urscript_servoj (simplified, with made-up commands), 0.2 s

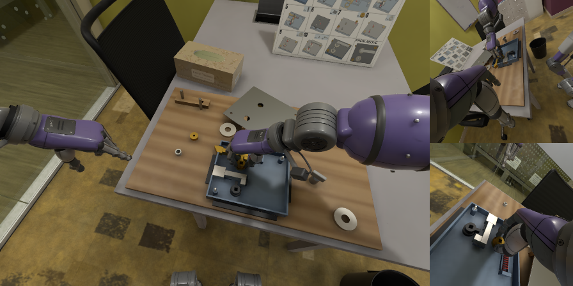R joints 100 54 -102 121 62 -34 4, 401 -72 778, 1 2 -100, 35 94 2, 15, tips 15 31 125, 24 62 125, 5 60 125, -11 43 55. L joints 100 89 -87 126 107 -48 -49, 360 248 865, 0 0 -100, -28 96 0, 60, tips 15 4 125, 15 -97 126, 6 -43 74, -10 -40 66. Torso joints 382. Base. Head 0 58. Camera 170 0 1246, 53 0 -85, 0 -100 0
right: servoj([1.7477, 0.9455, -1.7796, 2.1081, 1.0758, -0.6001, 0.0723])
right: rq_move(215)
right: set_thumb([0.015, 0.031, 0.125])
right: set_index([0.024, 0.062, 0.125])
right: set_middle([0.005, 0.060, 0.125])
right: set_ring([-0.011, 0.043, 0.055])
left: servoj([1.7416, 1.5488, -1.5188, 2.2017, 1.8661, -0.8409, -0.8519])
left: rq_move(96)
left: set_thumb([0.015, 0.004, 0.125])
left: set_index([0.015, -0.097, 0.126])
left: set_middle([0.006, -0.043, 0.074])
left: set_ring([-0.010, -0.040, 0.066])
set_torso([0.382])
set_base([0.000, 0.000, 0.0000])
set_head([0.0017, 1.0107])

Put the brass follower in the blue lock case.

right: servoj([1.7466, 0.9445, -1.7803, 2.1063, 1.0758, -0.5998, 0.0717])
right: rq_move(209)
right: set_thumb([0.015, 0.031, 0.124])
right: set_index([0.024, 0.063, 0.125])
right: set_middle([0.005, 0.063, 0.126])
left: rq_move(122)
left: set_thumb([0.015, -0.005, 0.126])
left: set_index([0.015, -0.092, 0.127])
left: set_middle([0.006, -0.043, 0.072])
left: set_ring([-0.010, -0.040, 0.064])
set_base([0.000, 0.000, 0.0004])
